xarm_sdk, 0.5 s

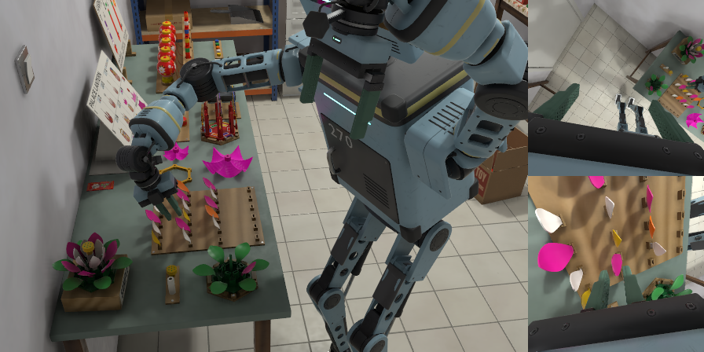R 485 -291 83, -36 17 -92, -84 38 40, 22. L 445 318 688, 21 0 -98, 0 -100 0, 110. Base. Camera 898 867 1084, -42 -69 -59, -85 52 0
right.set_servo_cartesian([485.1, -290.5, 83.0, 156.7, 0.6, -114.4])
right.set_gripper_position(171)
left.set_servo_cartesian([445.2, 318.3, 687.7, 180.0, -12.1, 0.0])
left.set_gripper_position(850)
base.move(0.0, 0.0, 0.0)

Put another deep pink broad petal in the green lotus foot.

right.set_servo_cartesian([476.3, -286.6, 58.0, 157.0, 0.6, -114.1])
right.set_gripper_position(1)
left.set_servo_cartesian([445.3, 318.2, 687.6, 180.0, -12.0, 0.0])
